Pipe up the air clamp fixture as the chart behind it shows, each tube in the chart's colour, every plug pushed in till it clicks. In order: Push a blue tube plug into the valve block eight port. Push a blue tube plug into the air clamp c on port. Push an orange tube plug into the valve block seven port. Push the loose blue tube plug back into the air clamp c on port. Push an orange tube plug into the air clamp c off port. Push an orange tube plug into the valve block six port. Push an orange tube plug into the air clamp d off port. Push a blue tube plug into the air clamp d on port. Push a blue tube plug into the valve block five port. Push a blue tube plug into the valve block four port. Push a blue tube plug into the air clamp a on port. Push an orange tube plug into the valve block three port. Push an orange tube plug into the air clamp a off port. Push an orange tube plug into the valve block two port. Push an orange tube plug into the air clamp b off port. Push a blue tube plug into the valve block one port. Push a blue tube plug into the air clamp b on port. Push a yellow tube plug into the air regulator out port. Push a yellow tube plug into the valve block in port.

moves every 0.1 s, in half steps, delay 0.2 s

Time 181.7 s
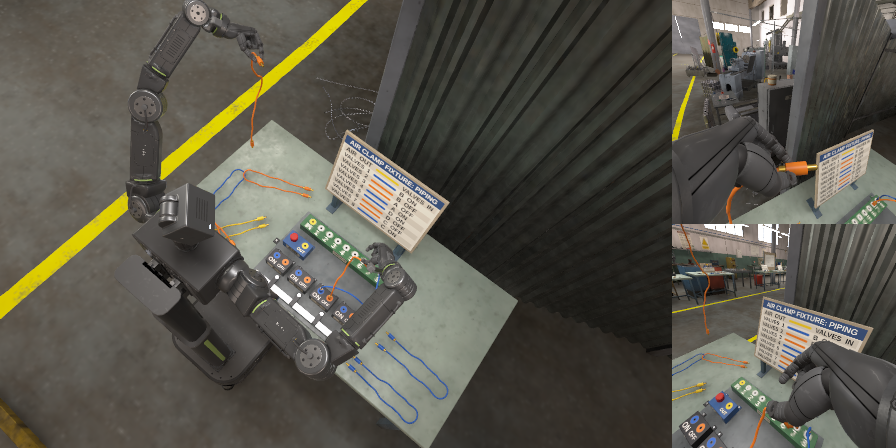C564 R553803371447582522538500592014t512521604i513558605m506536563r491534555l482533550e516786291 L464742501548571449427500432002t509472604i514452605m505462553r491464547l481465542e387756461

hold
hold
hold
hold
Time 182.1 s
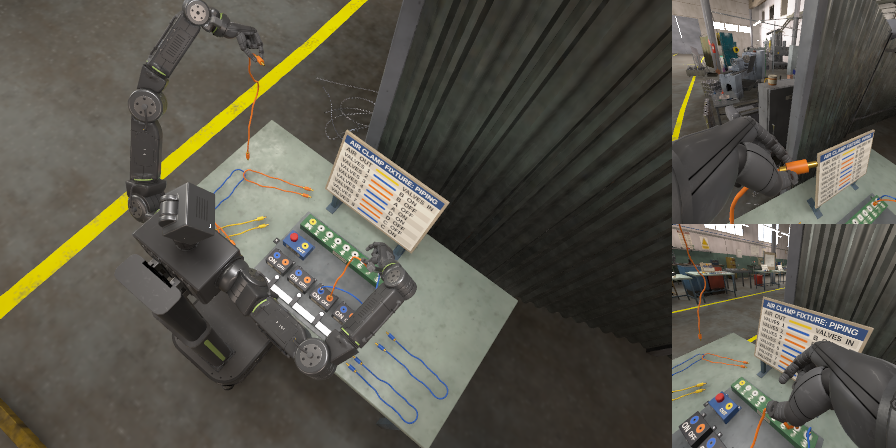C564 R553803372447582522538500592014t512521604i513558605m506536563r491534555l482533550e516786291 L464742501548571449427500432003t512472604i514451605m505462553r491464547l481465542e387756461

hold
L494500499
Lt504471487
hold
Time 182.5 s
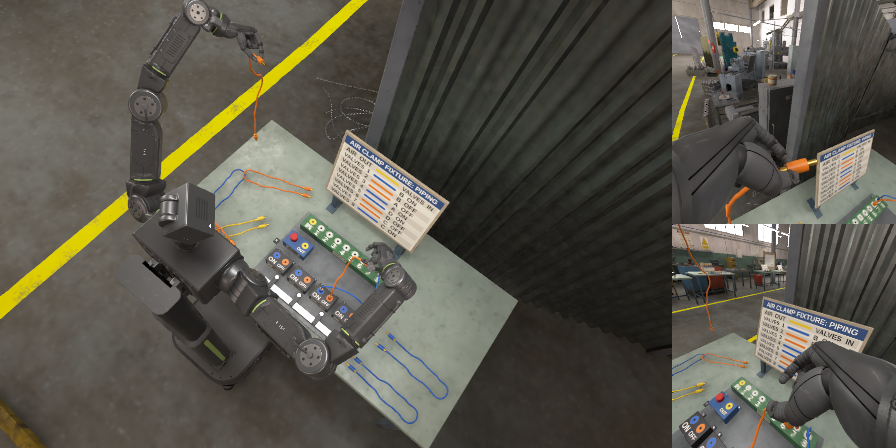C564 R553803372447582522538500592014t512521604i513558605m506536563r491534555l482533550e516786291 L464742501548571449427500432003t513472604i514451605m505462553r491464547l481465542e388756461

hold
hold
hold
hold
